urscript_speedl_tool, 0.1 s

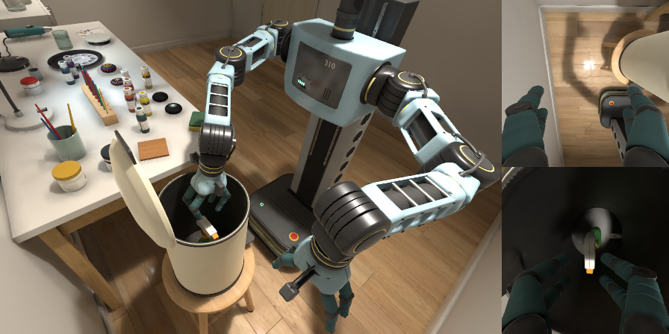R -83 571 413, -14 98 -11, 78 17 61, 42, tips 19 -29 131, 19 29 131, -19 29 131, -19 -29 131. L 138 473 176, 0 100 0, -63 0 78, 112, tips 19 66 131, 19 -66 131, -19 -66 131, -19 66 131. Camera 1360, 5 70 71, 100 -7 0

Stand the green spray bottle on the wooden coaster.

speedl(in_tool([0.007, 0.000, 0.033, 0.00, 0.00, 0.00]), a=5) # right
rq_move(158) # right
set_thumb([0.000, 0.000, 0.000]) # right
set_index([0.000, 0.000, 0.000]) # right
set_middle([0.000, 0.000, 0.000]) # right
set_ring([0.000, 0.000, 0.000]) # right
speedl(in_tool([0.000, -0.002, 0.045, 0.00, 0.00, 0.00]), a=5) # left
rq_move(0) # left
set_thumb([0.000, 0.000, 0.000]) # left
set_index([0.000, 0.000, 0.000]) # left
set_middle([0.000, 0.000, 0.000]) # left
set_ring([0.000, 0.000, 0.000]) # left
